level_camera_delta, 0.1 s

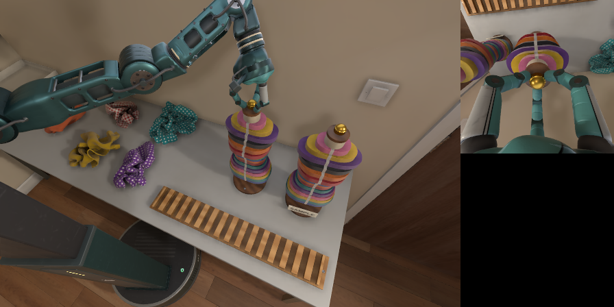R 37 440 481, 0 100 0, -50 0 87, 27, tips 0 -22 152, 20 12 152, -18 10 152. Base. Camera 1692, -5 82 57, 100 6 0

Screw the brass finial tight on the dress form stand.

R500501500500500500518t500489500i510506500m488507499 B500500500
